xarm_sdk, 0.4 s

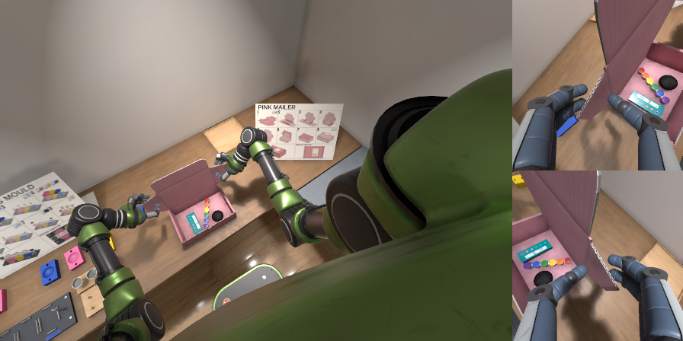R 574 -143 213, 52 45 -72, 81 -54 24, 29, tips 0 -24 145, 12 23 147, -12 23 146. L 572 152 212, 53 -45 -72, -80 -54 -25, 29, tips 0 24 146, 12 -23 146, -12 -23 147. Base. Camera 91 -34 1022, 42 -26 -87, -52 -85 0
right.set_servo_cartesian([573.6, -143.3, 212.5, 161.9, -40.4, 68.0])
right.set_gripper_position(198)
right.move_thumb(0.0, -23.6, 145.3)
right.move_index(11.5, 23.1, 146.6)
right.move_middle(-11.5, 22.8, 146.4)
left.set_servo_cartesian([572.2, 152.0, 212.0, -161.0, -40.2, -68.7])
left.set_gripper_position(197)
left.move_thumb(0.0, 23.5, 145.7)
left.move_index(11.5, -22.9, 146.4)
left.move_middle(-11.5, -22.8, 146.5)
base.move(0.0, 0.0, 0.0)

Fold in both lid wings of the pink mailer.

right.set_servo_cartesian([573.3, -143.6, 212.8, 161.9, -40.4, 68.0])
right.set_gripper_position(126)
right.move_thumb(0.0, -17.3, 145.3)
right.move_index(11.5, 16.8, 146.6)
right.move_middle(-11.5, 16.6, 146.4)
left.set_servo_cartesian([571.9, 151.8, 212.2, -161.0, -40.2, -68.7])
left.set_gripper_position(122)
left.move_thumb(0.0, 16.2, 145.7)
left.move_index(11.5, -16.7, 146.4)
left.move_middle(-11.5, -16.7, 146.6)
base.move(-0.1, 0.0, 0.0)
